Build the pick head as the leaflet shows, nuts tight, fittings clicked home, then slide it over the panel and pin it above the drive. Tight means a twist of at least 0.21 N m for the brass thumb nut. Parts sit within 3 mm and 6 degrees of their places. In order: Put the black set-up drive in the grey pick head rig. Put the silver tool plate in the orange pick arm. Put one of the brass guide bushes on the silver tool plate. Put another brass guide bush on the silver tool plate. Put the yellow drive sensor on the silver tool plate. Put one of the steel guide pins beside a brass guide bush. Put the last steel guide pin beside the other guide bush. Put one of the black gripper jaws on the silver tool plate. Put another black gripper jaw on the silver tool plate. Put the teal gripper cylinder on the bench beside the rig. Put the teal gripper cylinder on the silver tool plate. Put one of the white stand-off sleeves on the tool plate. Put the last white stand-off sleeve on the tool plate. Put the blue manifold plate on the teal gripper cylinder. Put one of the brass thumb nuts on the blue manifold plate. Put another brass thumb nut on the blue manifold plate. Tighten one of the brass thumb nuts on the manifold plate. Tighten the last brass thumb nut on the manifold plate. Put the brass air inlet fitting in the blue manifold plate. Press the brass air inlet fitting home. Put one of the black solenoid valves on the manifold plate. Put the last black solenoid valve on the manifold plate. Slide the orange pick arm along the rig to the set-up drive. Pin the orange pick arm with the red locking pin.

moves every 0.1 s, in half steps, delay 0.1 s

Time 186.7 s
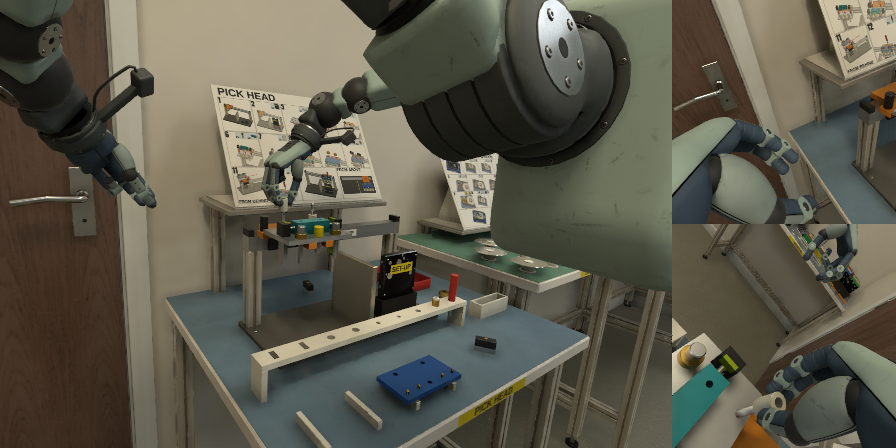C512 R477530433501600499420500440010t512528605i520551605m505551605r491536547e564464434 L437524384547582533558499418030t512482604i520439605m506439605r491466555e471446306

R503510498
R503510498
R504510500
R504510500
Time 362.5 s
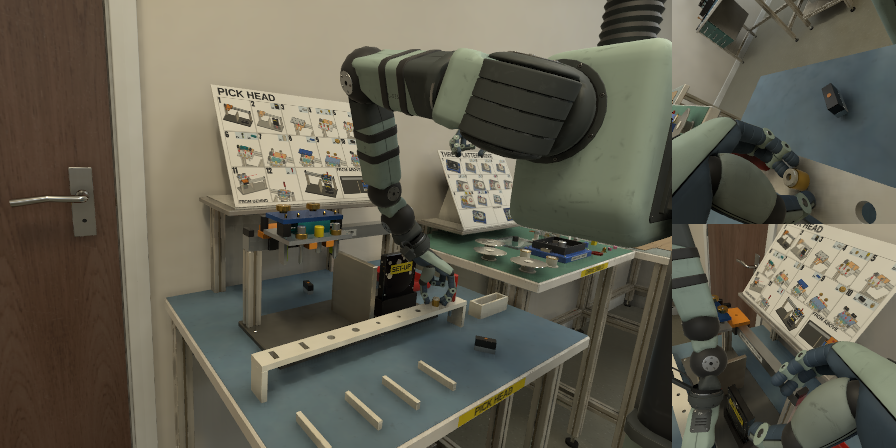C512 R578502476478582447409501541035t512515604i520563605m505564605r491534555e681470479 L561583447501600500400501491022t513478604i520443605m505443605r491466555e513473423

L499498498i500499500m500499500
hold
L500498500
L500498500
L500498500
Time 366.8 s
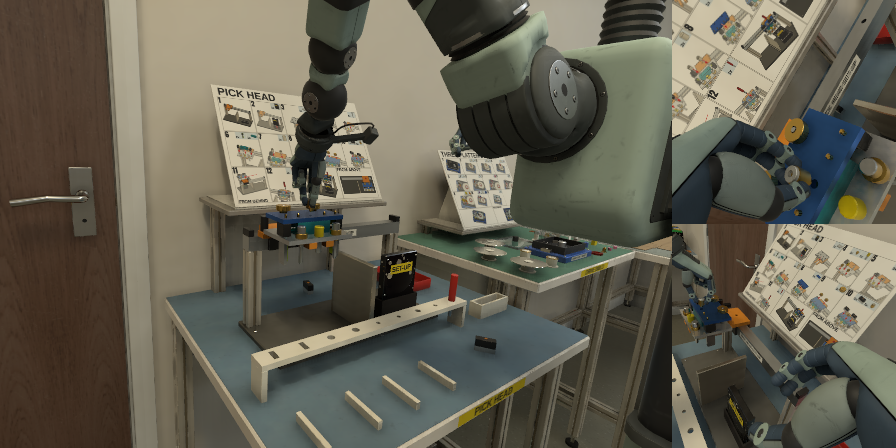C512 R578502476478582447409501541035t512515604i520563605m505564605r491534555e680470480 L491530430501600499534499406007t513470604i520447605m505452604r491464547e504431357

Lt500492498
hold
hold
hold
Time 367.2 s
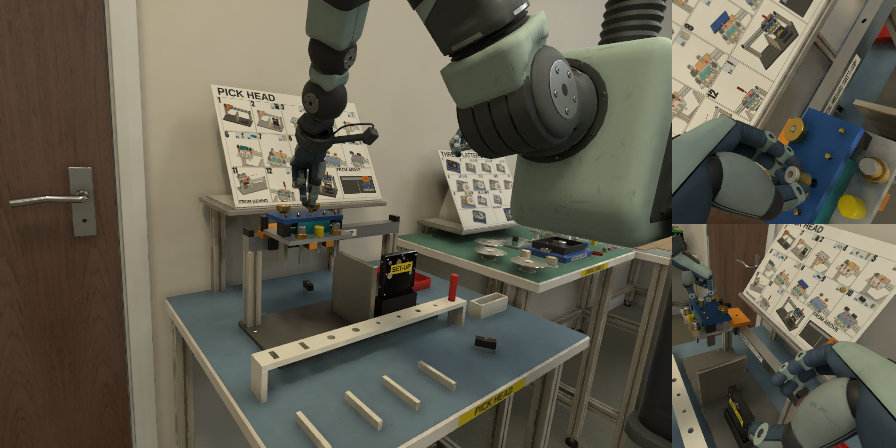C512 R578502476478582447409501541035t512515604i520563605m505564605r491534555e680470480 L491530430501600499534499406007t512470604i520447605m505452604r491464547e504431357

hold
hold
L502502496503498501500
L503506494507498500500
L503508494509500499500
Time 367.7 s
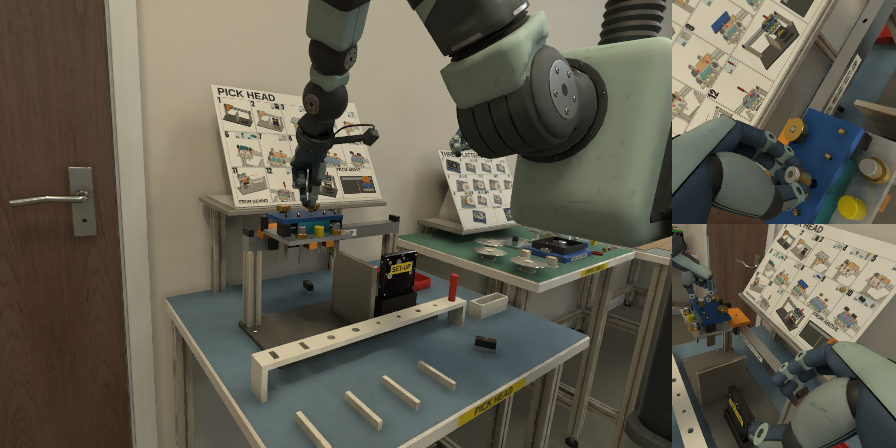C512 R578502476478582447409501541035t512515604i520563605m505564605r491534555e681470479 L491530430500600501535500406007t512470604i520447605m505451605r491464547e504431357

L501506495
L501504497
hold
L500502500
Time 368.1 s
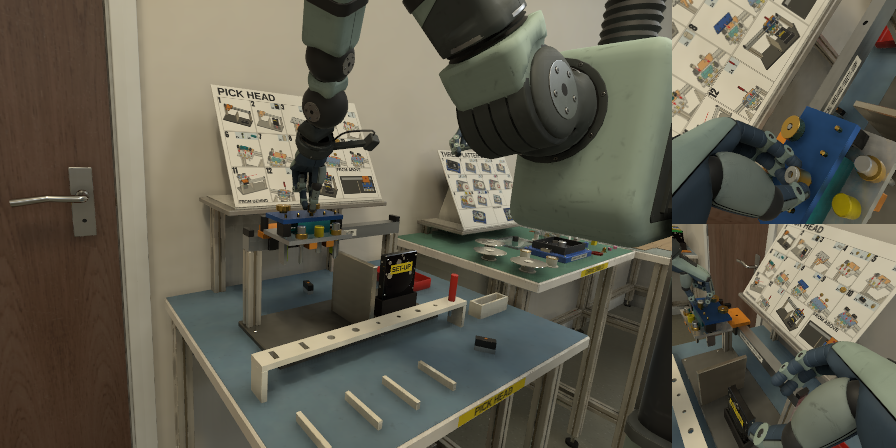C512 R578502476478582447409501541035t512515604i520563605m505564605r491534555e681470479 L491532429501600504534503406007t512470604i520447605m505451605r491464547e502433355

L501504497
L501504497
L501504497
L501506497
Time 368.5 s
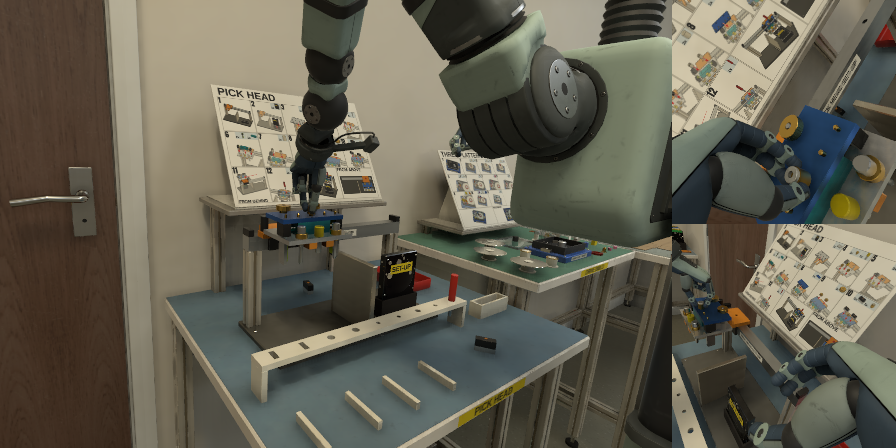C512 R578502476478582447409501541035t512515604i520563605m505564605r491534555e680470480 L491533430501600504534503406007t512470604i520448605m505451605r491464547e502433356

L501506497
L501504497
L501498497t502490497i499509498
Lt502489496i499509497
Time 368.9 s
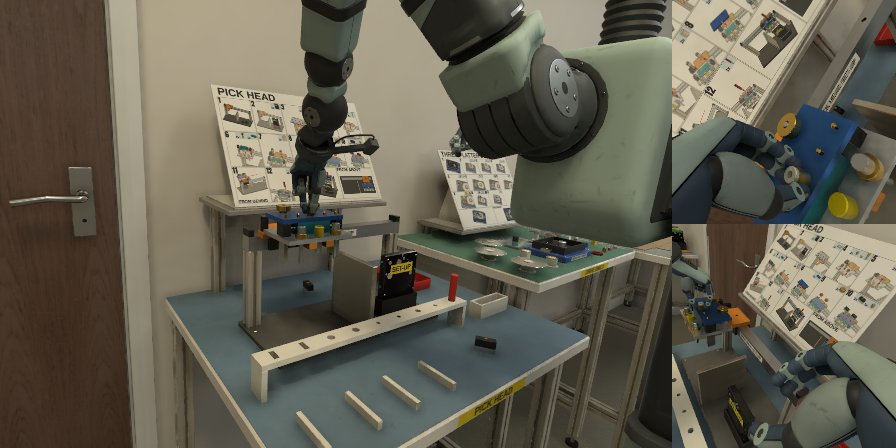C512 R578502476478582447409501541035t512515604i520563605m505564605r491534555e680470479 L491533430501600504534504406007t512470604i520448605m505451604r491464547e501434356

hold
Lm501503499
hold
hold
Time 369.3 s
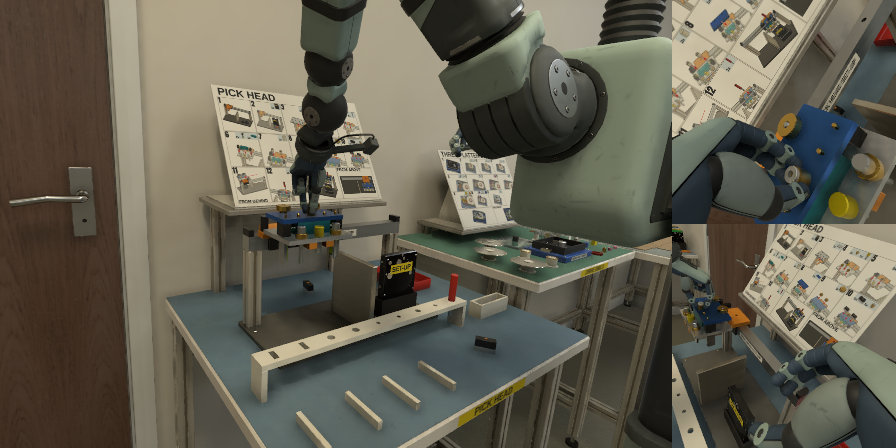C512 R578502476478582447409501541035t512515604i520563605m505564605r491534555e680470479 L491533430501600504534503406007t512470604i520448605m505451605r491464547e501434356

L502502499t502492498m500502500
L501504497t503484495i498512496m499505498
L500508496497500499500t504474488i497517493m499509495r500500501
L499514494t506466480i496521490m499514492
L498520492495500499500t507464477i495524488m499514492
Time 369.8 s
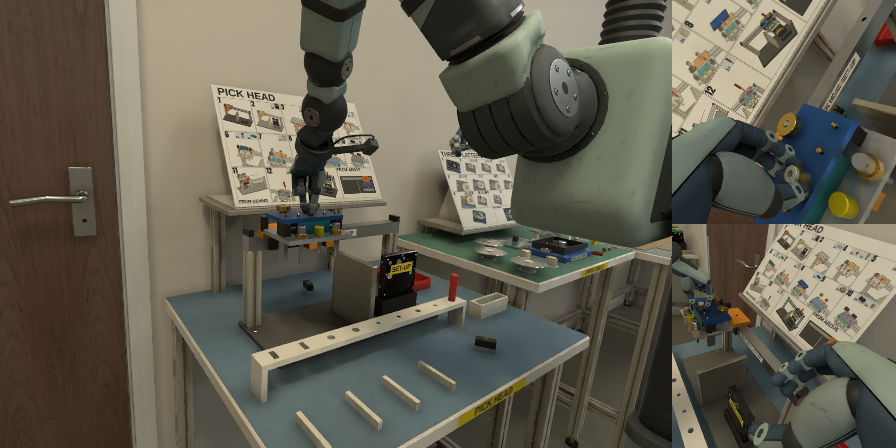C512 R578502476478582447409501541035t512515604i520563605m505564605r491534555e680470479 L491534429501600504534503406005t512469604i521448605m505453604r491464547e501434356

L497524490t507463476i495525487r500500499
L496524493495500499500t507466478i495528486m499507497
L498526492t506465477i495523490m498510494
L497526490
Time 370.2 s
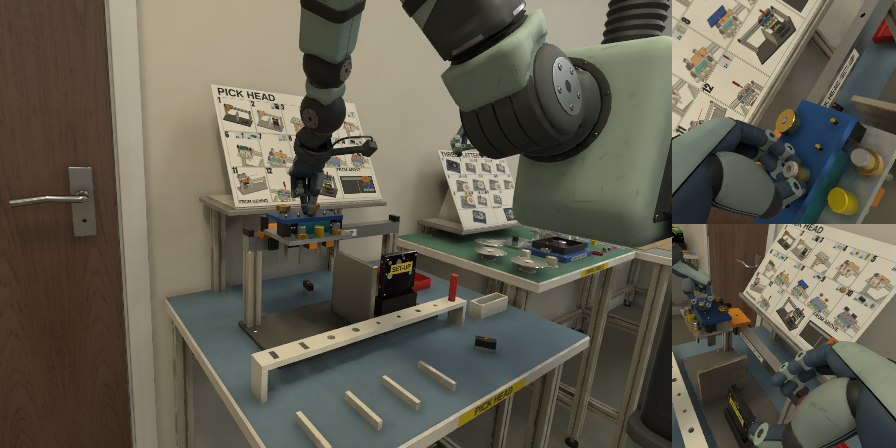C512 R578502476478582447409501541035t512515604i520563605m505564605r491534555e680470480 L491534429501600503534502406001t512466603i521447605m505459601r491464547e500434357

hold
L499518494496500498500
L502510496
L503502498499500498500t508464476i493524490m499510494
